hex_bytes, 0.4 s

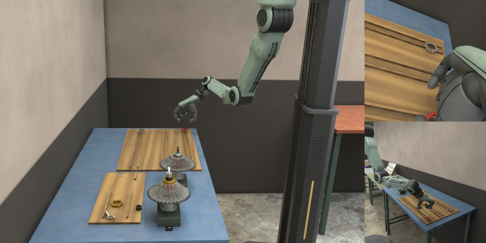R 29 595 1880, -4 98 -22, -98 0 19, 31, tips 21 21 131, 22 91 132, 8 53 90, -13 48 79. Base. Camera 678, 1 30 95, 100 -2 0

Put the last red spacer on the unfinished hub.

59184B959801833816BB0800800800800800800800800800800800800800800800
